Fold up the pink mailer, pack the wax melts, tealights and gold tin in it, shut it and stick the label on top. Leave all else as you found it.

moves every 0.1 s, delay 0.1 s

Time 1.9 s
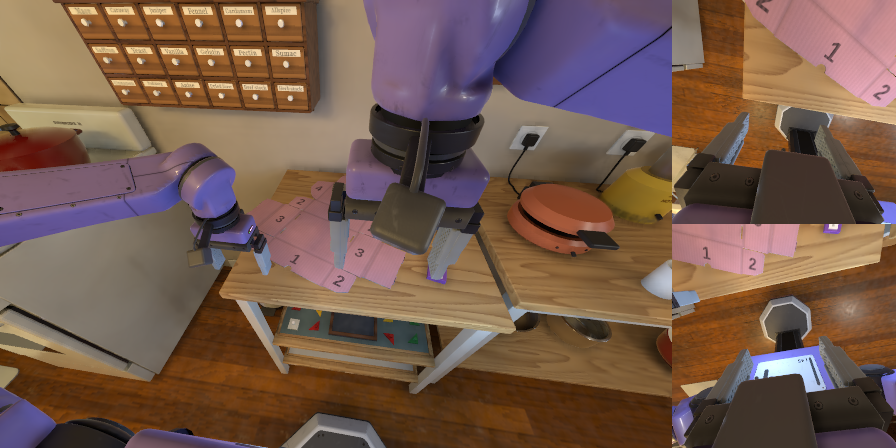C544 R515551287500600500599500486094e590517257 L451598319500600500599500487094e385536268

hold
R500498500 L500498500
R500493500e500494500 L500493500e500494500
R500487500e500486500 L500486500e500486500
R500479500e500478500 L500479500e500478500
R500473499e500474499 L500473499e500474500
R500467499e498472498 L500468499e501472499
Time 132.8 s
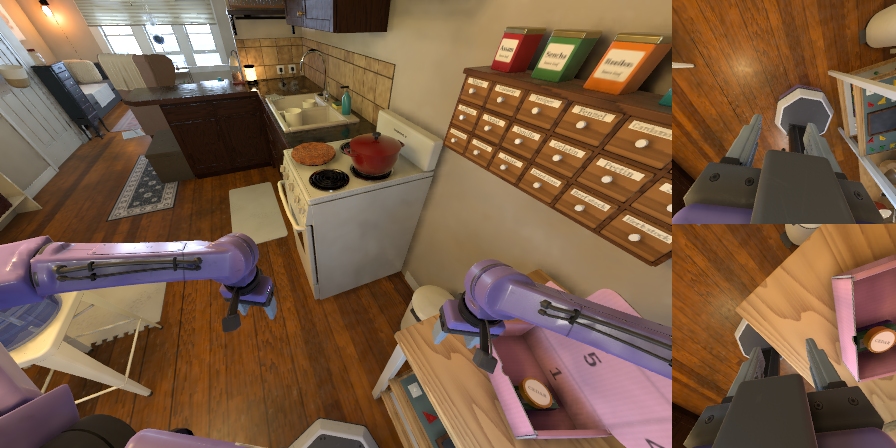C544 R566635296500600499599499487059e633572241 L453635312500600500599500486060e383555282

R500500500 B500500585
B500500581
B500500575
B500500569
B500500561
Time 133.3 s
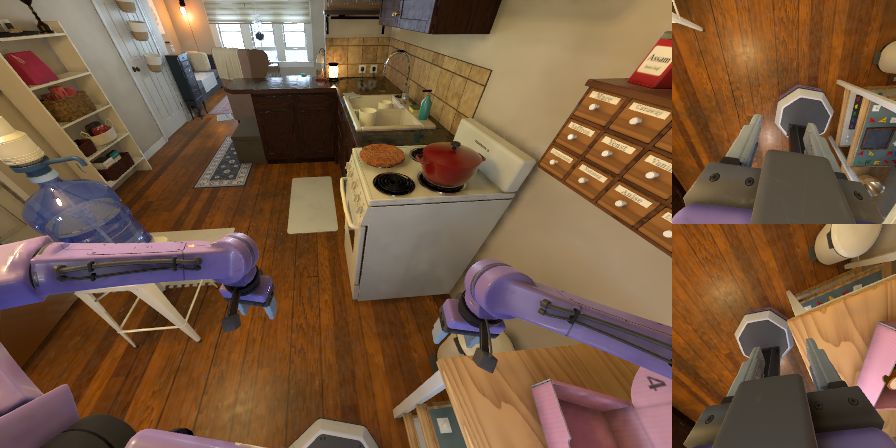C544 R566635296501600499599499487059e632572245 L453635312500600500599500486060e381555278

B500500553
B500500543
R501500499 L501500500 B500500534
B500500523
B500500512
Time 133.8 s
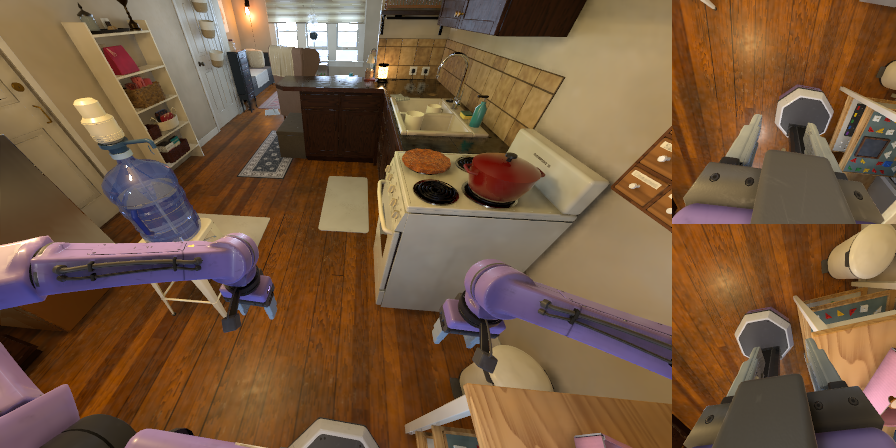C544 R566635296501600499599499487059e632572245 L453635312500600500599500486060e381555278

R501500499500501500500 L502499500 B504500504
B513500500
L501500501 B527500499
B541500499
B554500499
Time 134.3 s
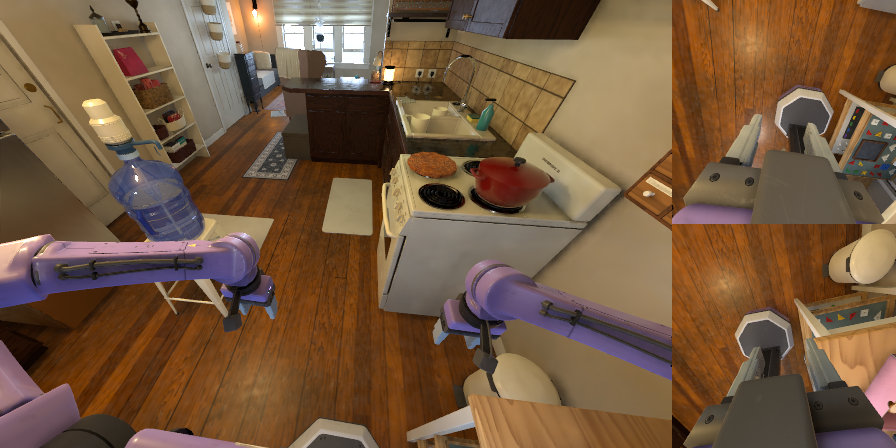C543 R566635296501600500599499486059e632572246 L454635313500600501599500486060e381555280

B562500499
B567500499
B567500499
B565500500
B560500500
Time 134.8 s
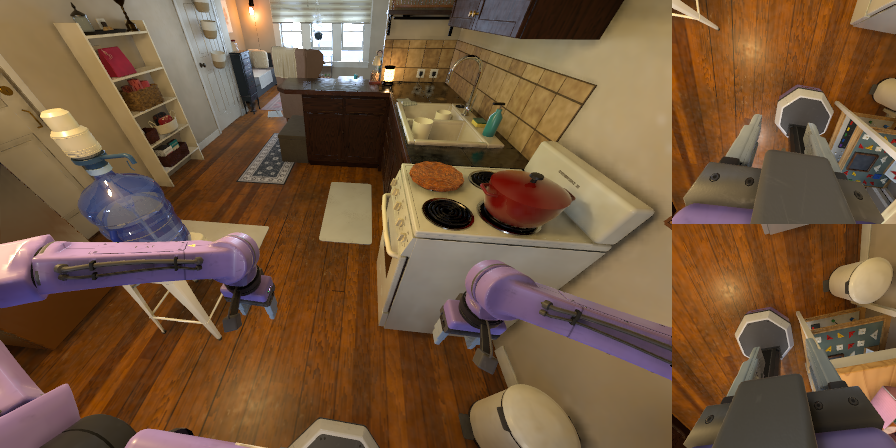C544 R566635295501600499599499486059e632572244 L453635312500600500599500486060e381554278

B552500500
B541500499
R500499498 B527500500
B513500500
B503500498
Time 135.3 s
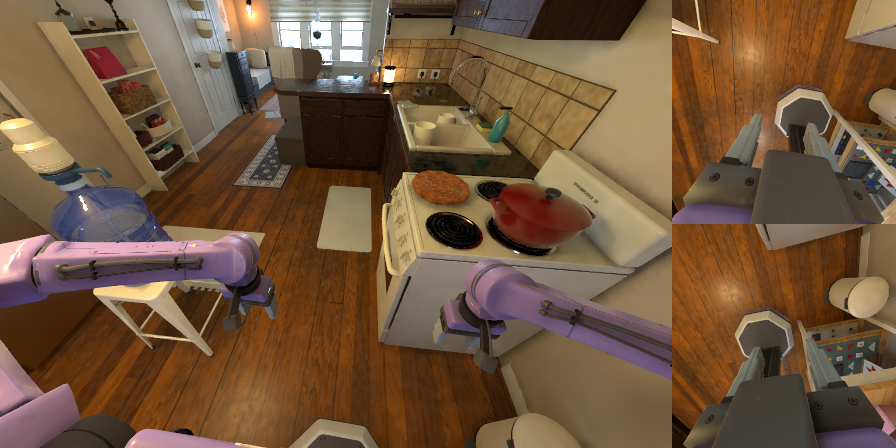C544 R566635295500600499599499486059e632572243 L453635312500600500599500486060e381554277

B499500492
B499500485
B500500478
B500500472
L501500501 B500500465
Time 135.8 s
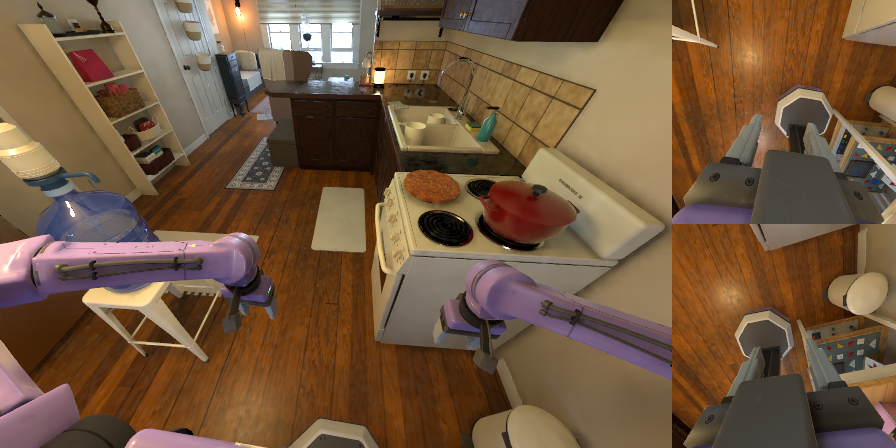C544 R566635296501600499599499486059e632572244 L453635312500600500599500486060e381554278

B500500459
R501499498 L501499499 B500500453
R501500499 B500500448
B500500442
B500500437
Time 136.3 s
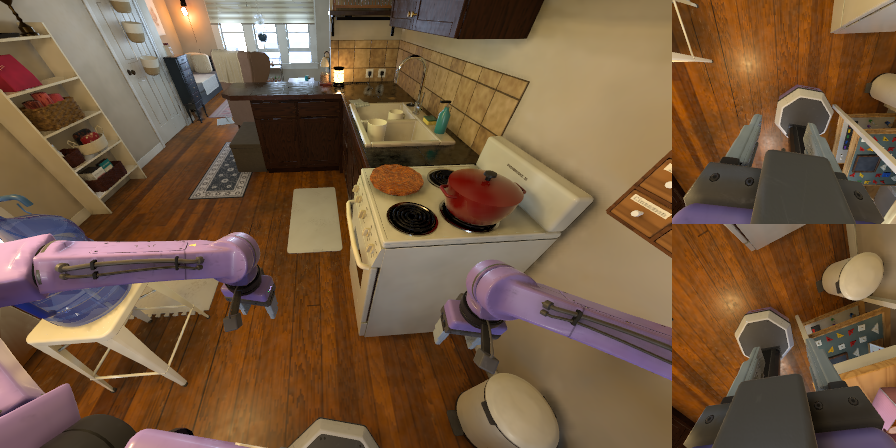C544 R567635296501600499599499486059e632572244 L454635313500600500599500486060e381554279

B500500432
B500500428
B500500424
L501500500 B500500421
B500500417
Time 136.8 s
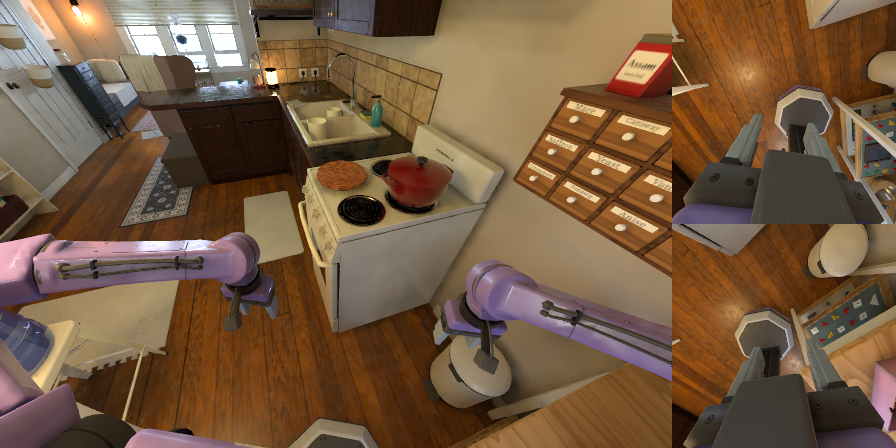C544 R567635296501600499599499486059e632572244 L454635313500600500599500486060e381554279

R501500499 B500500414
B500500411
B500500410
B500500408
B500500407
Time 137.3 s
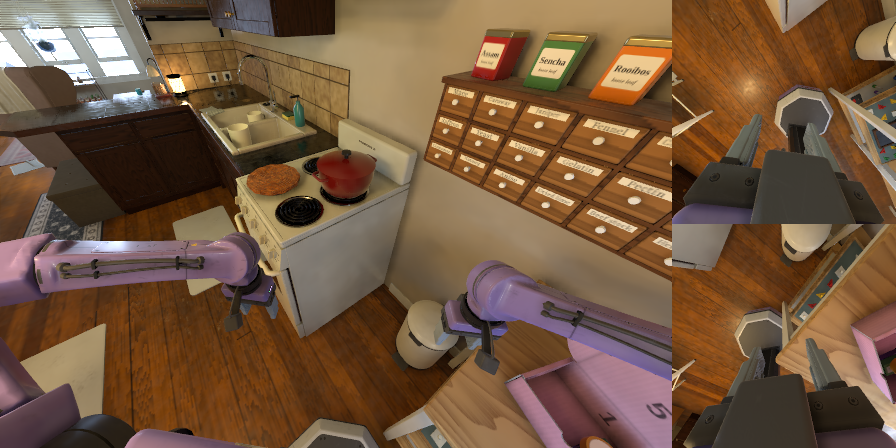C544 R567635295500600499599499486059e632572244 L454635313500600500599500486060e382554279

B500500406
B500500407
B500500407
B500500408
B500500409
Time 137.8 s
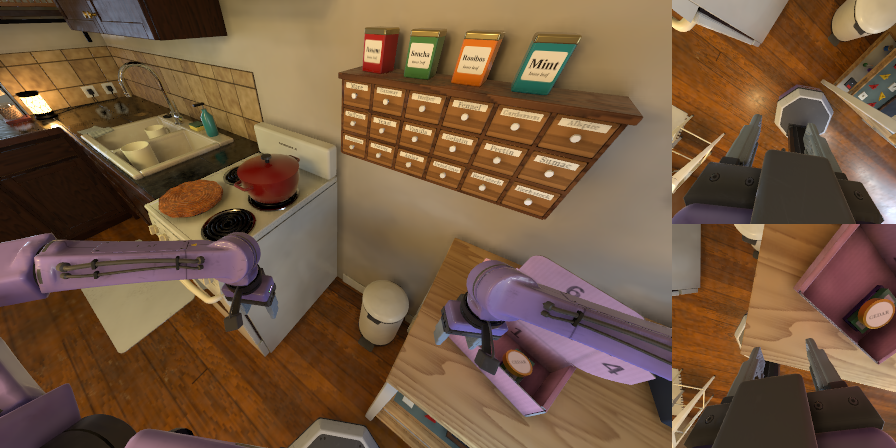C544 R567635295500600499599499486059e632572244 L454635313500600500599500486060e382554279

B500500411
B500500414
B500500417
B500500420
B500500423
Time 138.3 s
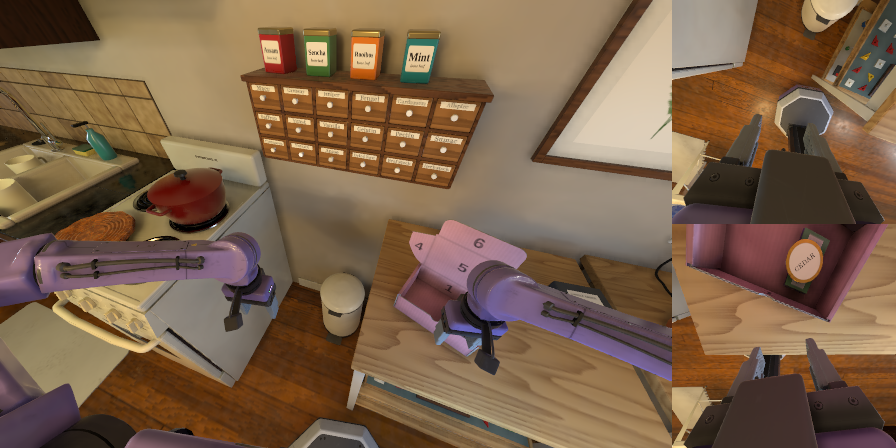C544 R567635295500600499599499486059e632572244 L454635313500600500599500486060e382554279

B500500428
B500500433
R499499500 B500500438
B500500442
B500500448
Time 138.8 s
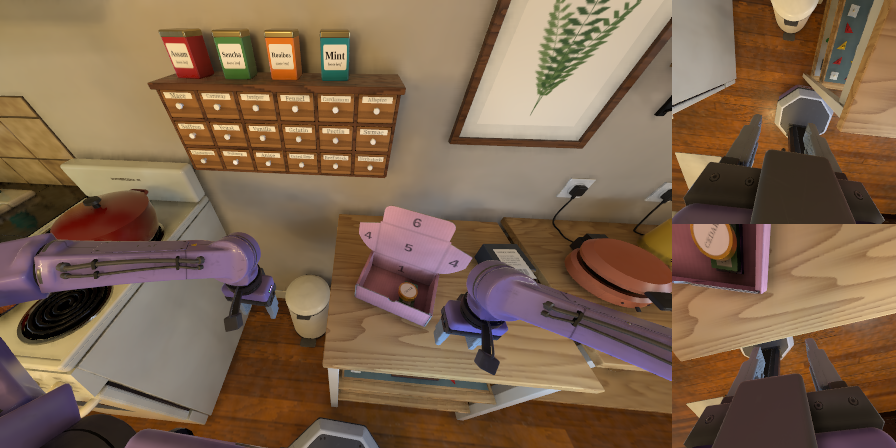C544 R567635295500600499599499486059e632572244 L454635313500600500599500486060e382554279

L499500500 B500500453
B500500460
B500500466
R499500501 B500500472
B500500478
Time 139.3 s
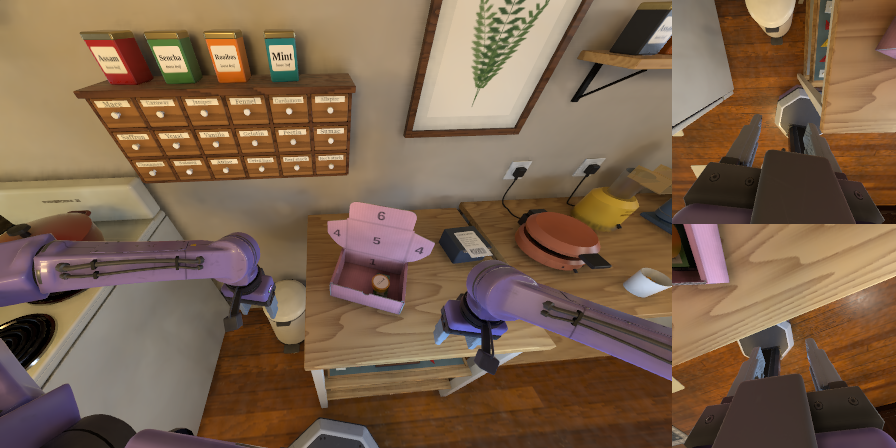C544 R567635295500600499599499486059e632572244 L454635313500600500599500486060e381554279

L499500499 B500500485
B500500492
hold
R499500500
hold
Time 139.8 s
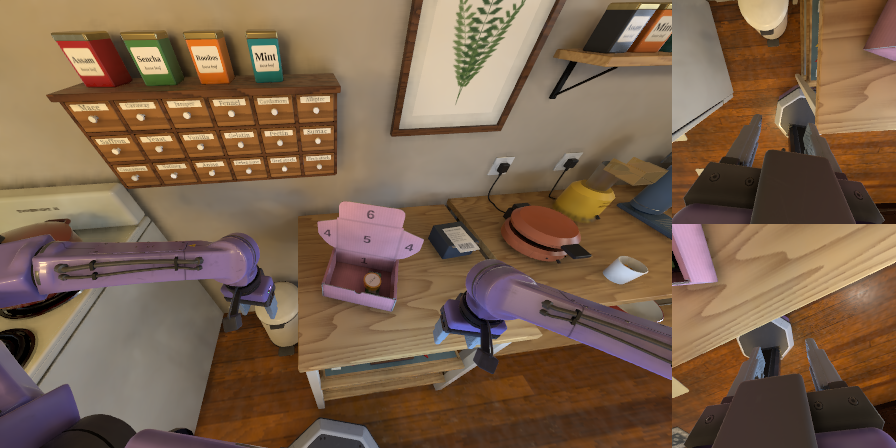C544 R566635296501600499599499486059e632572244 L454635312500600500599500486060e381554279

hold
hold
R502494522505486504500 L509487519502514498500
R504487543511472508497 L518475539503528495497
R506482561515461511500 L526472557504540494500
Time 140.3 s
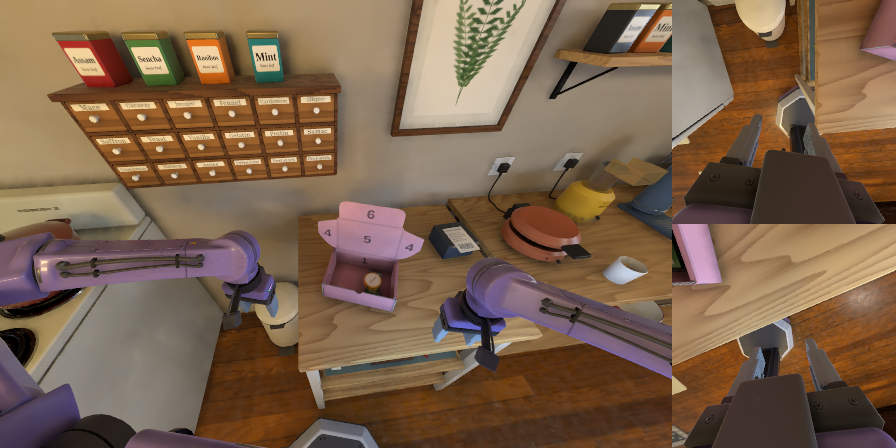C544 R567633302496600504600504500058e632572245 L456631318502600502596498472057e384553281

R506482564516459511500 L530480562504542493497e524498529
R506481564517458511497 L531491565505542493500e527505533
R505480563517458511500 L531496566505542492497e529512535
R504479562517458512497 L530499567505542492500e534514536
R504480561517458512500 L531499566505542493497e538517536
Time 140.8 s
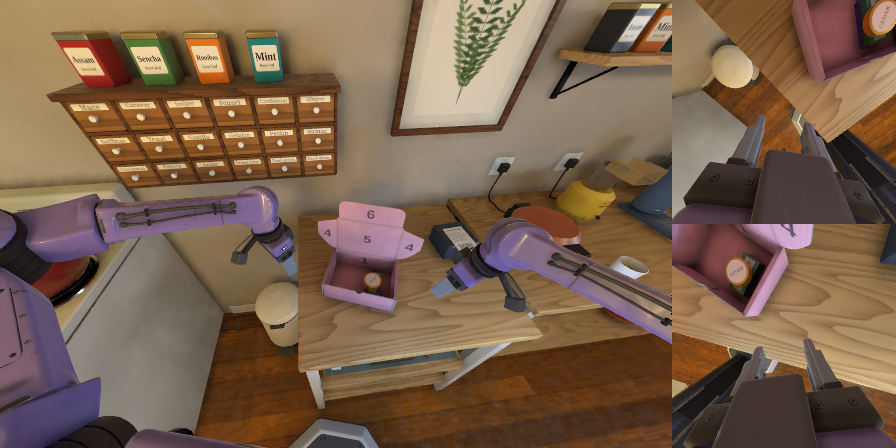C544 R569624329472594517578512561050e630573250 L469626346514599502559493420051e396554295

R504481560517459512497e487510531 L531496564505541493500e541519534
R503483559517460512500e482512537 L529490561506541493497e542519530
R497492553515464510497e477514541 L525476553506541492500e542514525
R491502546513470509500 L521465545506541492497e543510521
R491506529508481505497 L519467533505537493500
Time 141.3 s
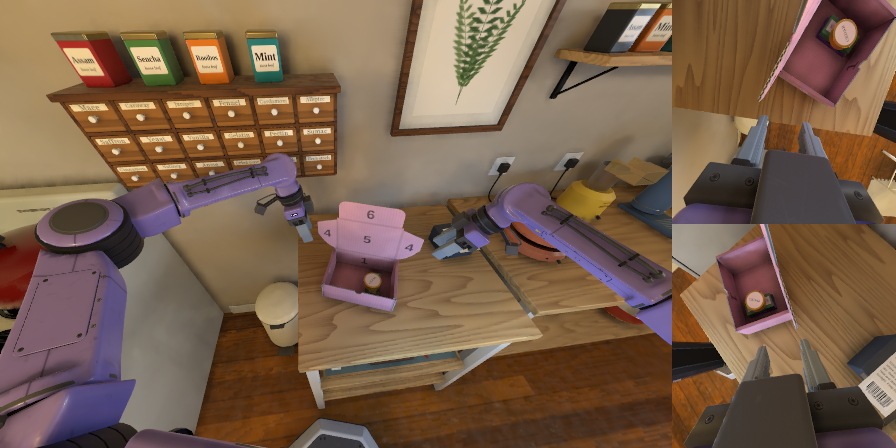C544 R569619354448584514530503595044e622578265 L481619371525597496499496400042e415561308

R495504514 L518478523504531495500
L513491512503519497500
R500499499501500500500 L507496505
hold
L499500500500500500497
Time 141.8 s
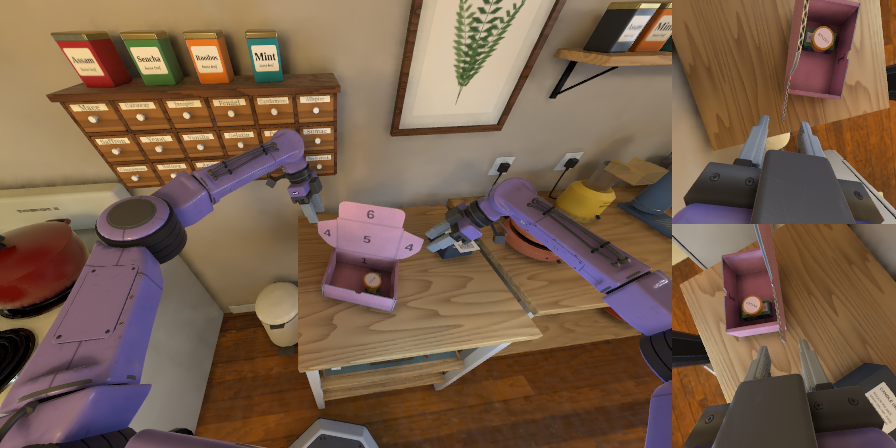C544 R568620357445582513522500598041e619579269 L487613378528596492471501404042e425562312

L499500500500500500497
hold
hold
hold
hold
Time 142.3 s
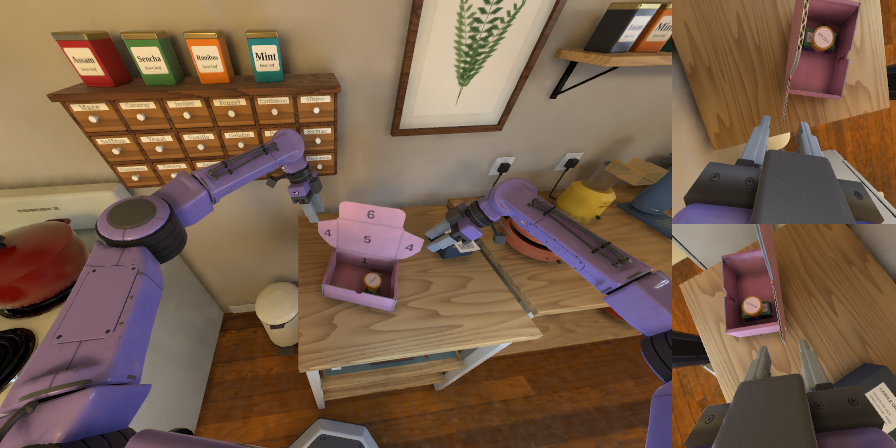C544 R568620357445582513522500597041e619579269 L487613377528596492471501404039e425562311

R499500500
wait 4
L500499500
hold
hold
hold
R496507501499500501500 L504512498499498500500
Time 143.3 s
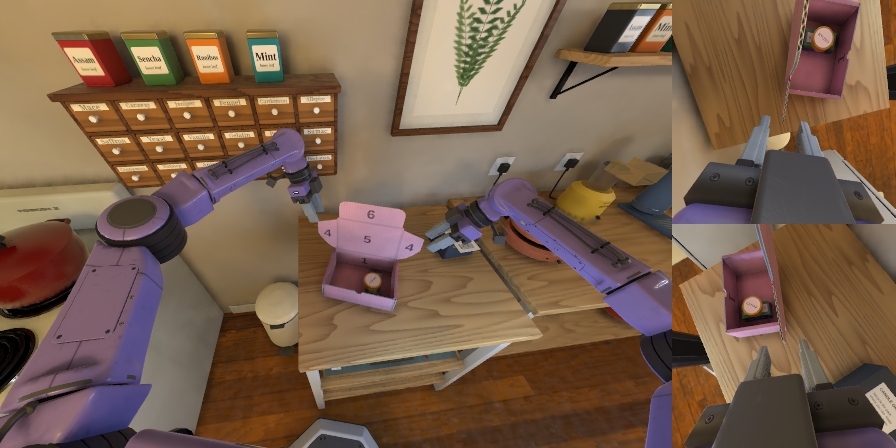C544 R568620357445582513522500597041e619579269 L487613378528596492471501404039e425562311

R491514501498501501489 L508523497498497501491
R489518502 L509528496498497501500
R490516502499501500479 L507521498499498500482
R494509501500501500500 L503512498500498500500
R496504498500503500460 L501505498500497500480
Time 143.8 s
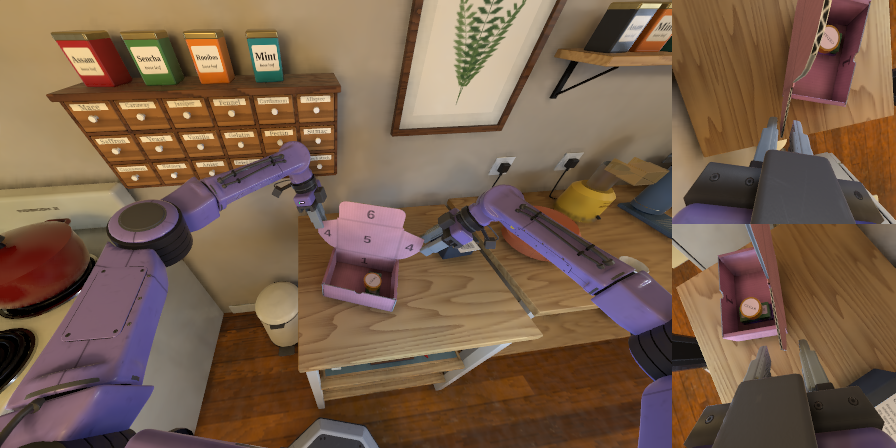C544 R564626358444582512523502597027e618581270 L490622376528596491474499403020e426565312

R498500496500507500500 L499500497500493500500
R497500493500513500500 L499499494500487500500e485498496
R494500486500528499500 L500499487501472500500
R489500479500544498500 L501499480501457500500
R484500476501551498500 L504499476502450500500
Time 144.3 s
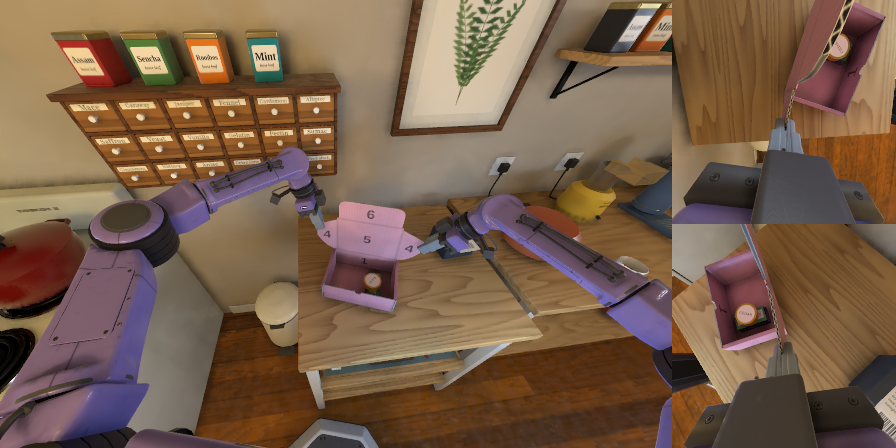C544 R563626355449582525545501589002e622580266 L489622374529596498497499400002e422564311

R480501477501550499500 L506499476502450499500e480473486
R479501482502547500500 L509500479502453499500e492473489
R477503487502546500500 L511501481502454499500e502472491
R475503490503546500500 L513501483502454498500e513469493
R474502492504547500500 L515501483503453497500e524466494
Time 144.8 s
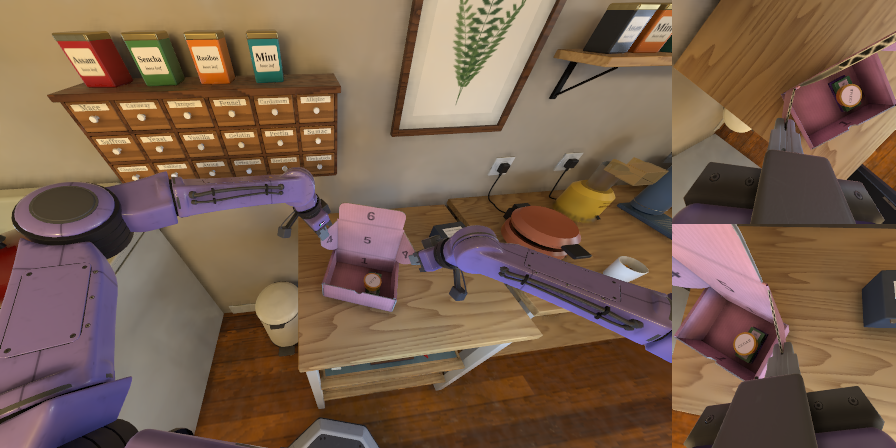C544 R553627346485581557596499527002e625573261 L493622363521595524571502430002e414549304

R472503496505550501500 L518502485503451496500e536465495
R473505498508550501500e448495558 L519504486505451495500e543465494
R478511495517538500500e454505546 L513509484514463492500e536466489
R485517490526522497500e467516530 L505515480524478491500e526470486
R493522485531506493500 L497520477529494492500e514481489
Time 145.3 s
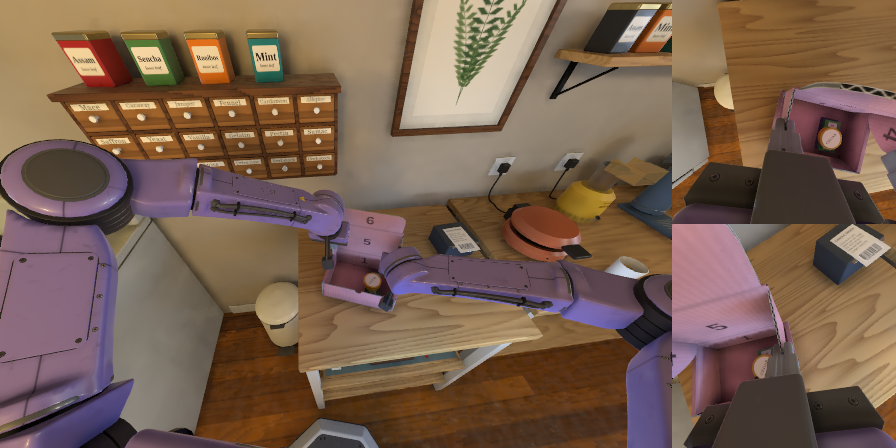C544 R543630343524569569593503464002e608572281 L499626356508587549599499485002e429534300

R498523484530498491500 L494521478530502494500e509497499
R501523487527495490500 L494521483527506495500
R501521492524495490500 L495519488524505496500
R501514496517497493500 L498512494516503497500
R500507498 L500506497
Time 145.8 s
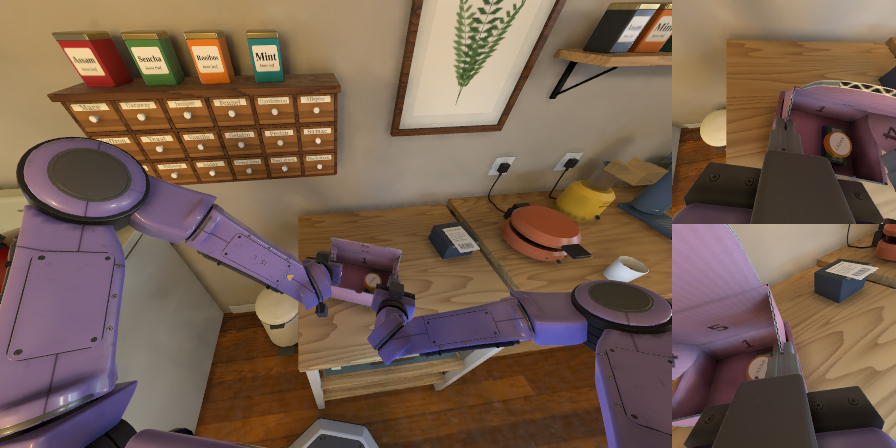C544 R542639338526534590596505471002e603583284 L496634349517560578598498480002e432538303

R501502499
hold
hold
L500500500499500500518
hold
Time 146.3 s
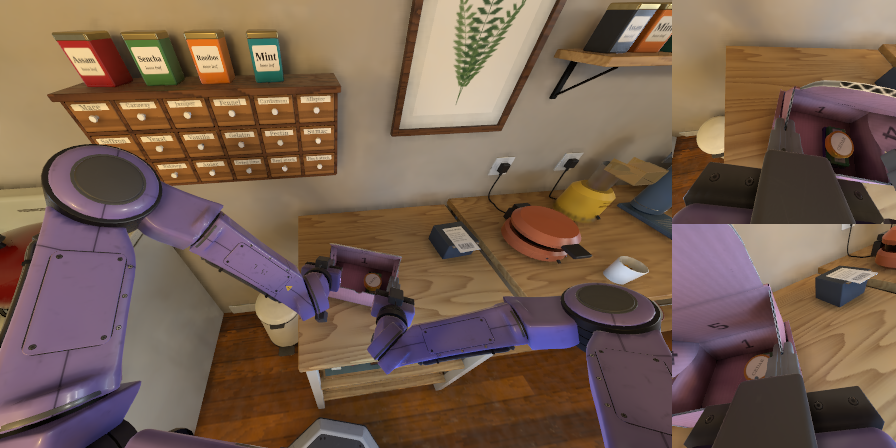C544 R542639338526532591596504471002e603584284 L496634349518558579598498480016e432539304

hold
hold
L498497498500501501500
L488485490499503506500
L477472483498505514500
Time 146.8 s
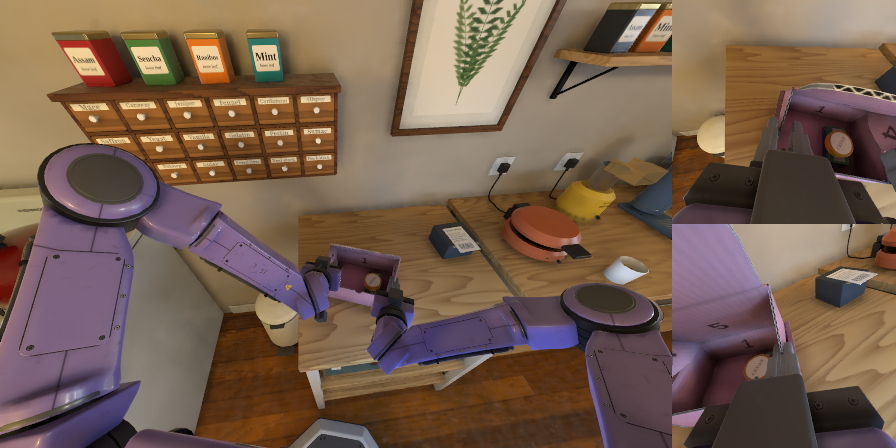C544 R542640338526532591596504471002e602584285 L496634349518559579598499479020e432538303

L466467487495509527500
L461470497493513539500
L461474509491516547500
L464474515490517548500e521467465
L476474518485520541500e504484480
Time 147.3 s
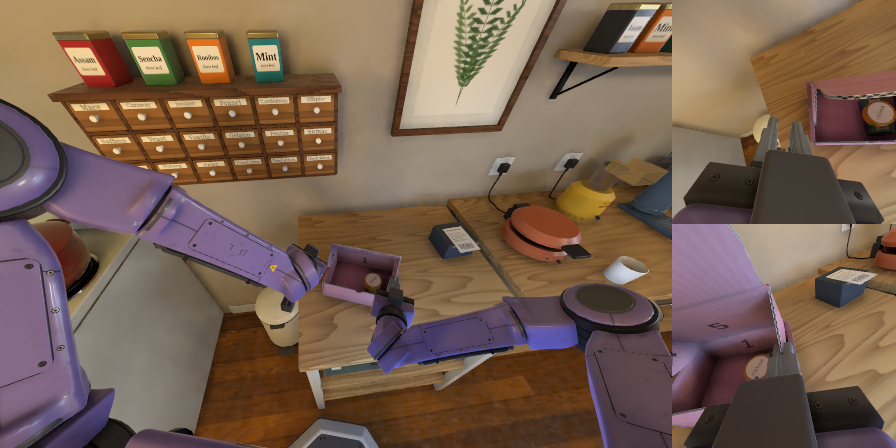C544 R542640338526532591596504471002e603584285 L481621347499570572582541461020e431520288

L487474518479522533519e480503500
L502474519471524525500e471517515
L514473519464526519525e480527527
L525472518459527516500e502531534
L533473514457528513500e526532538
